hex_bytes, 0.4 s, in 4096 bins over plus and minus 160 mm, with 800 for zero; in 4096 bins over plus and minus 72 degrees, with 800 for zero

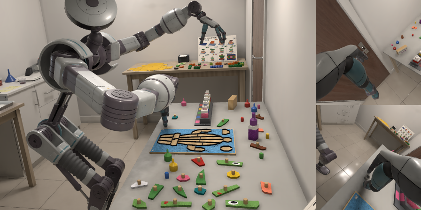R -7 532 1462, 0 100 1, -5 -1 100, 18, tips 21 31 153, 23 85 155, 9 54 92. L 340 202 2026, 0 100 0, -88 0 48, 119, tips 22 14 152, 30 -130 154, 6 -130 154. Base. Camera 557, -2 29 96, 100 8 0

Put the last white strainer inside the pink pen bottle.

80180080E800800800EE980286080080E790801800800800800800800800800800000800800800800800800800800800800800800
